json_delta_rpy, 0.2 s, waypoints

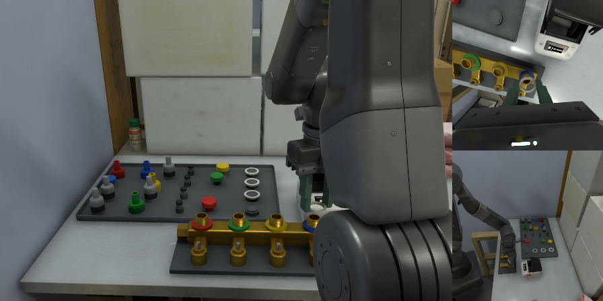R 369 -115 850, 0 0 -100, 0 -100 0, 35. Base. Camera -186 249 1228, 87 -30 -39, -33 -94 -1

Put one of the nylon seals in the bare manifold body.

{"arm": {"position": {"x": 1.4, "y": 2.3, "z": -15.2}, "grip": 0.00}, "base": {"forward": 0.4, "left": 0.1, "turn_left": 0.0}}
